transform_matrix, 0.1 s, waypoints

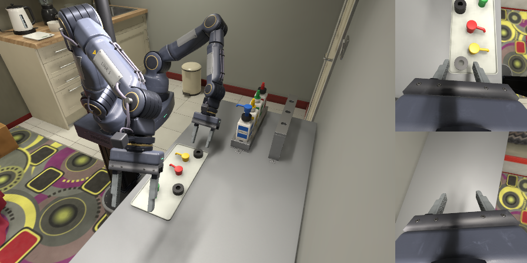R 495 -538 265, 19 -59 -79, -95 -32 0, 72. L 439 -73 65, 1 -61 -79, -100 -1 0, 57. Base. Camera 766 -763 722, -35 71 -62, 90 44 0
right matrix: 0.250 -0.949 0.192 0.495 -0.744 -0.315 -0.589 -0.538 0.619 0.004 -0.785 0.265; gripper: 0.072
left matrix: 0.003 -1.000 0.005 0.439 -0.792 -0.006 -0.611 -0.073 0.611 -0.002 -0.792 0.065; gripper: 0.057
base: 0.000 0.000 0.000

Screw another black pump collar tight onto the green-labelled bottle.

right matrix: 0.257 -0.947 0.190 0.495 -0.746 -0.320 -0.584 -0.538 0.614 0.008 -0.789 0.265
left matrix: 0.003 -1.000 0.005 0.438 -0.792 -0.006 -0.611 -0.085 0.611 -0.002 -0.792 0.044
base: 0.000 0.000 -0.001
